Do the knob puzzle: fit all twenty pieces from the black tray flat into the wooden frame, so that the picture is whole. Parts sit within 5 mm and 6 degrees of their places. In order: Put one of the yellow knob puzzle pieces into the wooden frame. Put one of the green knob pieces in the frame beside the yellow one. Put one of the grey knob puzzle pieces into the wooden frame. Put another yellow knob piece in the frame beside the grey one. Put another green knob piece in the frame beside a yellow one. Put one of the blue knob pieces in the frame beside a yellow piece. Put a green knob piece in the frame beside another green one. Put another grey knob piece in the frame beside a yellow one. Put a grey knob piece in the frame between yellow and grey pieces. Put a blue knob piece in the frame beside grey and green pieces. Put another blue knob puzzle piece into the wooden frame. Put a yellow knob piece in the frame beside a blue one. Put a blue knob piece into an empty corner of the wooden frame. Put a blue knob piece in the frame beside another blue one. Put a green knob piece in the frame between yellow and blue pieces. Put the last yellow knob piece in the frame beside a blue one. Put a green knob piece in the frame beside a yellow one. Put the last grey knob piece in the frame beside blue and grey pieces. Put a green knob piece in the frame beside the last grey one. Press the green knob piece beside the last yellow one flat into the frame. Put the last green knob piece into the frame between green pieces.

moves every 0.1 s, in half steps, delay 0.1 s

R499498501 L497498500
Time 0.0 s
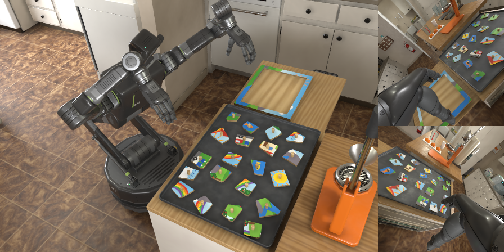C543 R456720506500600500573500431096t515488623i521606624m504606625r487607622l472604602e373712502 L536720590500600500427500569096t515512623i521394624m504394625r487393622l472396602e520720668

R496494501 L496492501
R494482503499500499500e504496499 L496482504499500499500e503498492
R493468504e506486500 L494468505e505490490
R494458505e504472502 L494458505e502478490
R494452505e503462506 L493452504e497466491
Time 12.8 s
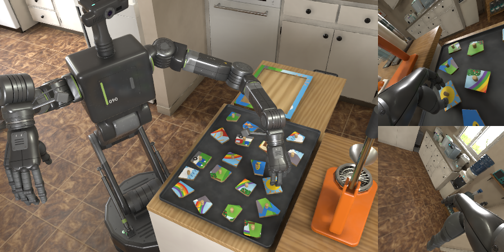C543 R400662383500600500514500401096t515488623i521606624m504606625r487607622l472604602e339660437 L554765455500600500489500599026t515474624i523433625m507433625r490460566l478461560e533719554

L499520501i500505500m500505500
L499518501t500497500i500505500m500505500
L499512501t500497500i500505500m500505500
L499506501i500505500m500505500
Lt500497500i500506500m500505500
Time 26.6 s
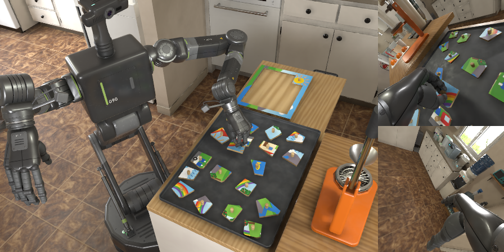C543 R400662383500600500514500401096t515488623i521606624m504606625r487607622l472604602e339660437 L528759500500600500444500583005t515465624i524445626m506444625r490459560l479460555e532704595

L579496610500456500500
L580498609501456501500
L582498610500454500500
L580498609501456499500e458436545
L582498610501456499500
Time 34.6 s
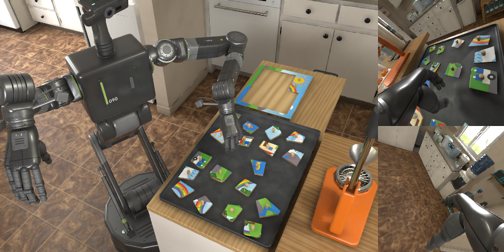C543 R400662383500600500514500401096t515488623i521606624m504606625r487607622l472604602e339660437 L513759493500600500487500599027t515474624i523432626m507433626r490460566l478461559e533708592

L380498431500550500500
L382500436500548500500
L397504446500542500500
L414510458499536501500
L441518473499524501500
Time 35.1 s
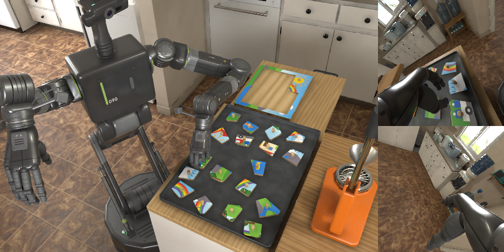C543 R399662383500600500514500401096t515488623i521606624m504606625r487607622l472604602e339660437 L484760476501600500529499596027t515474624i523432626m507433626r490460566l478461559e532724565

L468522486499512501500
L489520497
L497512503
hold
L501500501
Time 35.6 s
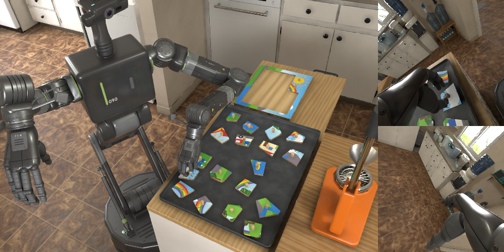C543 R399662383500600500514500401096t515488623i521606624m504606625r487607622l472604602e339660437 L476764472500600500540500592027t515474624i523432626m507433626r490460566l478461559e529729558

hold
L499498501500502500500
L500498503
hold
hold
hold
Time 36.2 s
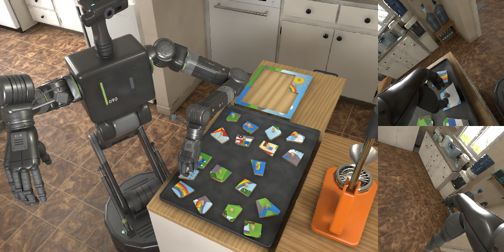C543 R399662383500600500514500401096t515488623i521606624m504606625r487607622l472604602e339660437 L476765472500600500541500591027t515474624i523432626m507433626r490460566l478461559e529729558

hold
L501500504
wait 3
L500504506t500497500i500504500m500504500
L500512506t500495500i500506500m500506500
L500518506t500495500i500506500m500506500
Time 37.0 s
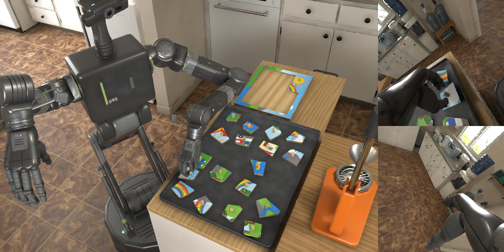C543 R399662383500600500514500401096t515488623i521606624m504606625r487607622l472604602e339660437 L476765472500600500540500591026t515474624i523433626m507433626r490460566l478461559e529729558

L500520506t500495500i500506500m500506500
L500514506t500496500i500506500m500506500
L500508503t500496500i500506500m500506500
Lt500496500i500506499m500506499
Lt500495500i500507499m500506499
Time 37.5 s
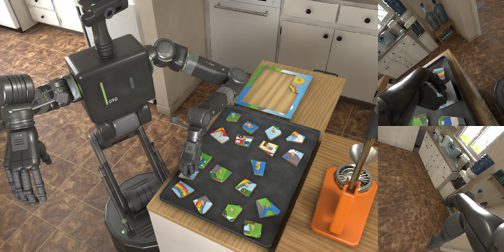C543 R399662383500600500514500401096t515488623i521606624m504606625r487607622l472604602e339660437 L476769473500600500540500591008t515466625i524443626m507444626r490460566l478461559e529730560

Lt500497499i500502499m500502499
Lt501492497i499503499m499503498r500500497l501500498
L500488503
L501474501500498500500t501491497i499505498m499505498r500500497l501500497
L510456505500492500500r500500497e513476499
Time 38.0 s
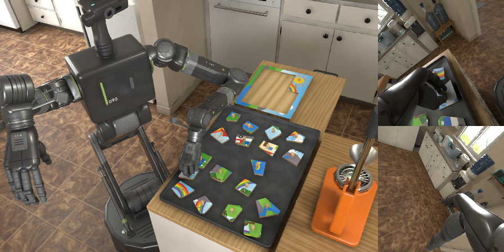C543 R399662383500600500514500401096t515488623i521606624m504606625r487607622l472604602e339660437 L476769473500600500540500591005t515465624i524444626m506446625r490460564l479461558e529730560

L525446509500484500500r500500497l500500498
L557452520500466500500
L588468532500448500500m500503499r500500497l500500498
L612486546500432500500
L624492553500424500500
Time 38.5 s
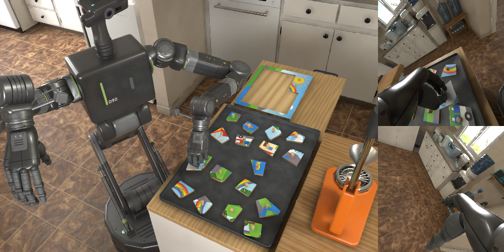C543 R399662383500600500514500401096t515488623i521606624m504606625r487607622l472604602e339660437 L487759476500600500519500598004t515465624i524445625m506447625r490460560l479460554e532723566

L627498559500418500500r500499499l500499499
L625498563500416500500
L622498569500414497500
L619498572501416499500r499499499l500499499
L614498577501416499500
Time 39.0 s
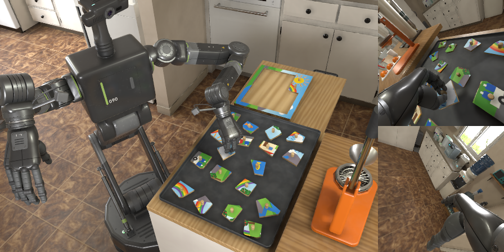C543 R400662383500600500514500401096t515488623i521606624m504606625r487607622l472604602e339660437 L519758491500600500451500587004t515465624i524445625m506447626r490459558l478460553e533713587

L611498583501414499500
L603498587501416499500
L602500591501416499500
L598498595500414500500
L593498602500414500500
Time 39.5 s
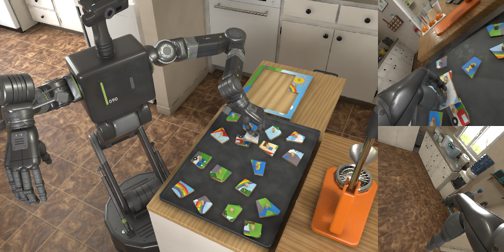C543 R400662383500600500514500401096t515488623i521606624m504606625r487607622l472604602e339660437 L549758514500600500403500524004t515465624i524445625m506447626r490458557l478459552e531701600

L589498606501414499500
L584500610503414500500
L580500614503414500500
L574500617500416500500
L569510620500418500500
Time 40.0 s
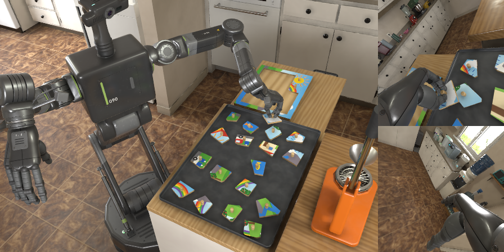C543 R400662383500600500514500401096t515488623i521606624m504606625r487607622l472604602e339660437 L571758541500600500412500452004t515465624i524445625m506447626r490458557l478459552e529694604

L563522619501422499500
L552536605503432500500
L540544586503446500500
L524548554500464500500
L510542529501482499500
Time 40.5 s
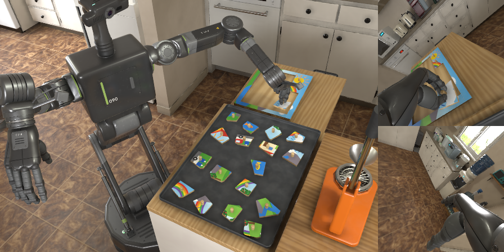C543 R400662384500600500514500401096t515488623i521606624m504606625r487607622l472604602e339660437 L584765565499600500451500413004t515465624i524445625m506447626r490458557l478459552e529694605

L501530510501494499500
L499514501
hold
hold
Lt500493498i498506498r500499500
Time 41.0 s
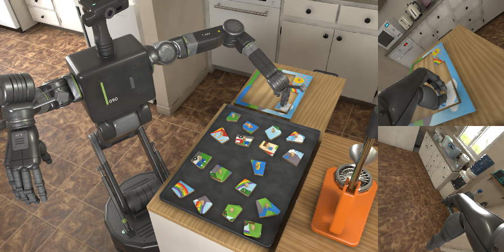C543 R400662383500600500514500401096t515488623i521606624m504606625r487607622l472604602e339660437 L586772569500600500459500409004t515465624i524445625m506447626r490458557l478459552e529697604

hold
hold
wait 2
L497496497
hold
hold
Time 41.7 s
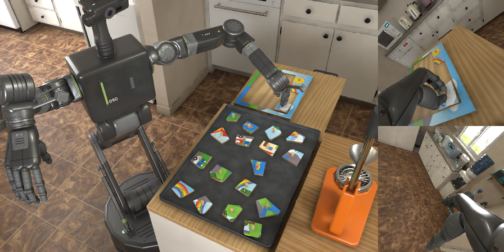C543 R400662383500600500514500401096t515488623i521606624m504606625r487607622l472604602e339660437 L586772569500600500459500409004t515465624i524445625m506447626r490458558l478459552e529697604

hold
L497500500503500500500
L497502500509498497500
L497504500510496496500
L499504499
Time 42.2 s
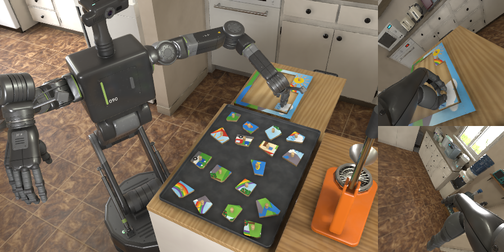C543 R400662384500600500514500401096t515488623i521606624m504606625r487607622l472604602e339660437 L586773569501600505460505409004t515465624i524445625m506447626r490458558l478459552e530699602

L499504499
L500504500
L499506499
L499506496
L497504494
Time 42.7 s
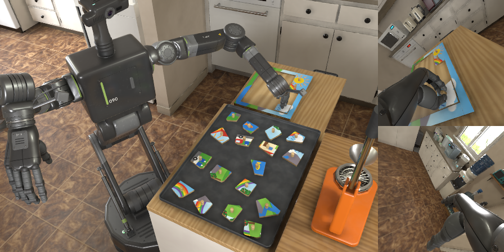C543 R400662383500600500514500401096t515488623i521606624m504606625r487607622l472604602e339660437 L586775569502600505460506408004t515465624i524445625m506447626r490458558l478459552e530701602

L499502496
hold
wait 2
L497502497t500496499i499503499m500502499
L499504499501500501500t500501500i500501500m500501500
L499504499i500499500m500499500
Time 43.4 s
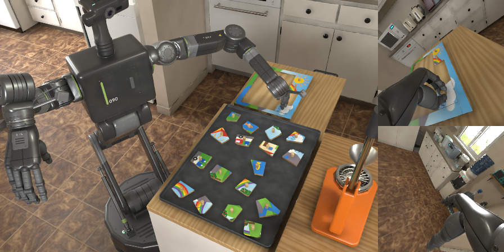C543 R400662384500600500514500401096t515488623i521606624m504606625r487607622l472604602e339660437 L586776568502600505460506408004t515465624i524445626m506446626r490458558l478459552e530702601

Lt500502500i500499500m500498500
Lt500502500i500498500m500497500
L499496499t500503500i500497500m500497500
L499486499t500510500i500489499m500488499r500501502l500500502
L499474499500502500500t500511500m500485499r500502504
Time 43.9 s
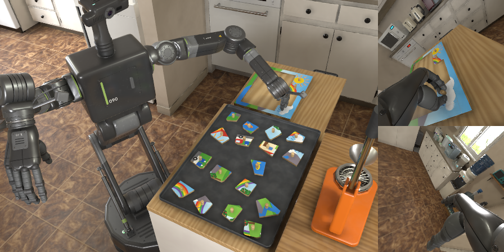C543 R400662383500600500514500401096t515488623i521606624m504606625r487607622l472604602e339660437 L586776568501600506460506408010t515467624i524442626m506443626r490458558l478459552e530703600

L499454490500512500500t500506500m500491499r500503504l501503504
L499442479499526501500t501500500i500498500m500498500r500502504l500501503
L500442459497546503500r500500502l500500503
L500454445496562504500r500500502l500500503
L502464432494576503500m501501500r500500502
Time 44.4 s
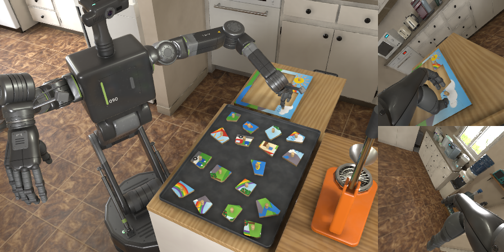C543 R400662383500600500514500401096t515488623i521606624m504606625r487607622l472604602e339660437 L587766564501600505445504416028t515475624i524432625m506431625r490461563l478460557e529697603

L504470428494582503500
L502476426494584503500r500499501l501500501
L502482426496584501500r500499501
L502490424497586500500
L502496424499584499500
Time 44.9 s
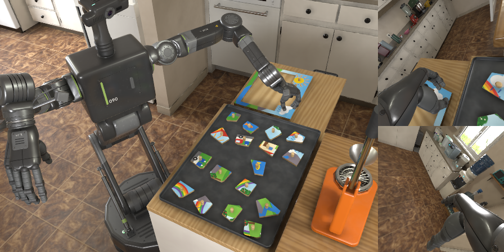C543 R400662383500600500514500401096t515488623i521606624m504606625r487607622l472604602e339660437 L587760546500600501404500472027t515475624i524432625m507432625r490460565l479461559e528690606

L504498425499584499500
L502498424499586501500
L504500425499586501500
L502502426497584500500
L503504434499574499500
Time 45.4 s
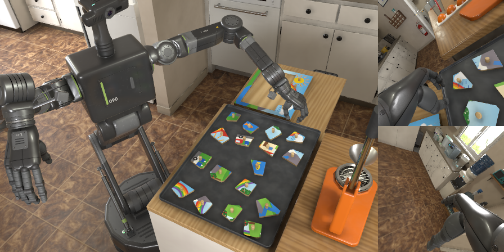C543 R400662383500600500514500401096t515488623i521606624m504606625r487607622l472604602e339660437 L588760525499600501414499551027t515475624i524432625m507432625r490460566l479461559e529696604

L503508445499560499500e512536469
L500518462497540500500
L499520479499524499500
R496498501 L499520493500512500500
L499512499
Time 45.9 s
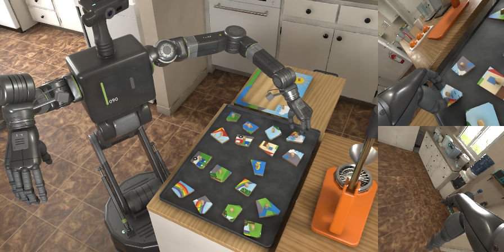C543 R400662383500600500514500401096t515488623i521606624m504606625r487607622l472604602e339660437 L589763515500600500439500579027t515475624i524432625m507432625r490460566l479461559e531702598

L499504501
hold
hold
hold
L497504500t500496500i500504500m500504500
L496510501
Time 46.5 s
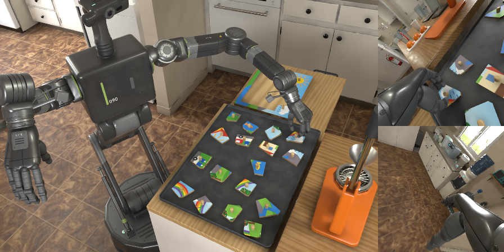C543 R400662383500600500514500401096t515488623i521606624m504606625r487607622l472604602e339660437 L589765514500600500441500581027t515474624i524432625m507432625r490460566l479461559e531703597

L497518503t500496500i500504500m500505500
L499518501t500497500i500504500m500505500
L497514500t500497500i500504500m500505500
L497506500t499497500i500505500m500505500
Lt499497500i500505500m500505500
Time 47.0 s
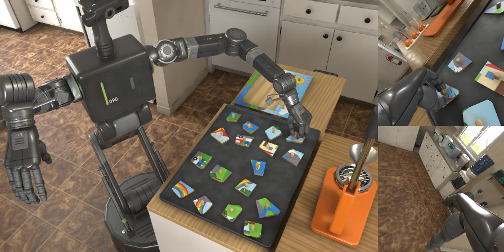C543 R400662383500600500514500401096t515488623i521606624m504606625r487607622l472604602e339660437 L589769515500600500441500581015t516469624i524439625m507440625r490460566l479461559e531704597

Lt500497500i500505500m500505500
Lt500496500i500505500m500505500
L497496500t500501500i500505500m499500500
L497486500t500499500m499502499
L499474501t501494498i499501499m499504498l500500499
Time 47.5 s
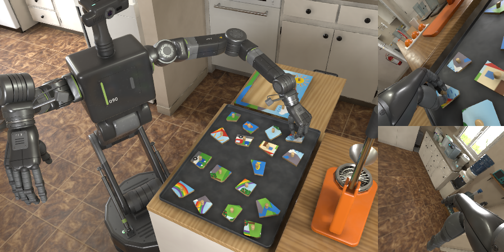C543 R400662383500600500514500401096t515488623i521606624m504606625r487607622l472604602e339660437 L589769515500600500441500581007t515467625i525446626m506444626r490460566l479461559e531704597

L498456510r500500497l500500497
L499444525t501493498i499501499
L501450559t500495499r500500497l500500498
L500466588t499495499i499503499r500499497l500499498
L503484618
